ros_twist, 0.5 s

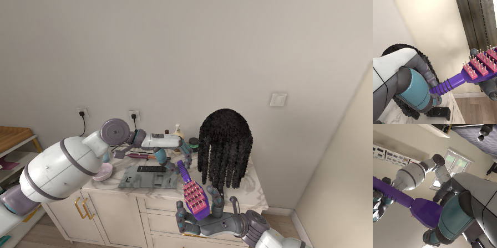R 446 9 346, 0 40 92, -41 84 -36, 75, tips 21 11 154, 30 106 155, 6 106 154. L 571 67 344, -3 -44 -90, -38 84 -39, 17, tips 20 -39 153, 25 -76 153, 5 -76 154. Base. Head 6 29. Camera 152 9 749, 87 9 -48, 10 -100 0

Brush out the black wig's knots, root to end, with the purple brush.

right_twist: {linear: {x: 0.006, y: 0.001, z: -0.002}, angular: {x: 0.00, y: 0.00, z: 0.00}}
right_gripper: {position: 0.067}
right_thumb: {thumb_x: 0.001, thumb_y: 0.010, thumb_z: 0.000}
right_index: {index_x: 0.000, index_y: -0.009, index_z: 0.000}
right_middle: {middle_x: 0.001, middle_y: -0.010, middle_z: 0.000}
left_twist: {linear: {x: 0.000, y: 0.000, z: 0.000}, angular: {x: 0.00, y: 0.00, z: 0.00}}
left_gripper: {position: 0.002}
left_thumb: {thumb_x: 0.000, thumb_y: 0.000, thumb_z: 0.000}
left_index: {index_x: 0.000, index_y: 0.000, index_z: 0.000}
left_middle: {middle_x: 0.000, middle_y: 0.000, middle_z: 0.000}
cmd_vel: {linear: {x: 0.000, y: 0.000}, angular: {z: 0.000}}
head: {pan: 0.00, tilt: 0.00}
